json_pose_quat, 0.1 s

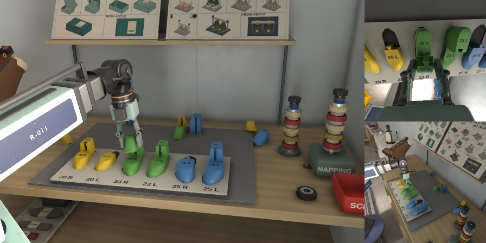R 544 149 102, 6 -9 -99, 60 -80 11, 42. Base. Camera 38 -641 532, 63 68 -37, 73 -68 -2
{"arm": {"position": [0.544, 0.149, 0.102], "rotation": [0.055, 0.947, 0.315, 0.015], "gripper": 0.042}, "base": [0.000, 0.000, 0.000]}

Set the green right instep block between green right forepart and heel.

{"arm": {"position": [0.544, 0.152, 0.099], "rotation": [0.050, 0.947, 0.316, 0.014], "gripper": 0.031}}
